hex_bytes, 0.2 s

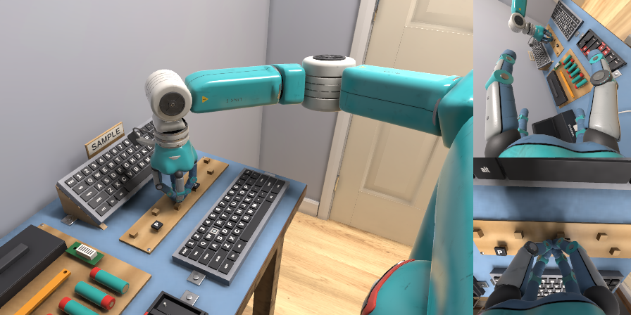R -108 478 549, 0 100 -1, 94 0 34, 0, tips 0 -6 124, 7 0 124, 0 7 124, -7 0 124. L -214 240 128, 12 53 84, 89 31 -33, 126, tips 0 73 123, 73 0 123, 0 -73 123, -73 0 123. Base. Camera 501, 1 58 82, 100 -2 0

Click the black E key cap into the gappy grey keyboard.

83382E7F9800800800FF480080080080080080080080D7FA800800800800800800800800800000800800800800800800800800800800800800800800800
